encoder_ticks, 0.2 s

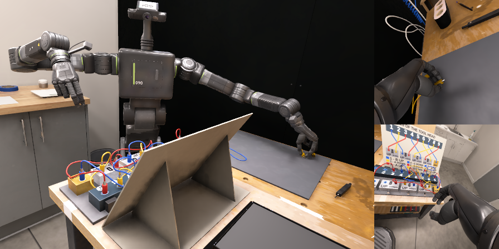R joints 87 75 -68 119 87 -68 40, 434 -264 1089, -5 25 -97, 98 18 0, 26, tips 15 26 124, 24 67 125, 6 67 125, -10 41 66, -21 39 60. L joints 47 62 -35 56 42 -62 43, 508 685 884, 0 0 -100, -60 -80 0, 8, tips 15 -35 124, 23 -58 125, 6 -58 125, -10 -41 57, -21 -40 52. Torso joints 309. Base. Camera 1276 -110 1292, -91 26 -32, 25 96 8
3036,2903,1279,3396,3040,1276,2498,26,15,26,124,24,67,125,6,67,125,-10,41,66,-21,39,60,2586,2752,1655,2680,2520,1346,2539,8,15,-35,124,23,-58,125,6,-58,125,-10,-41,57,-21,-40,52,309,0,0,2048

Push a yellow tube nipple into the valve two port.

3036,2904,1278,3396,3040,1276,2498,26,15,26,124,24,67,125,6,68,126,-10,41,66,-22,40,59,2584,2742,1650,2734,2494,1307,2591,0,16,-42,122,23,-53,124,6,-55,123,-11,-42,56,-21,-41,52,309,0,0,2048
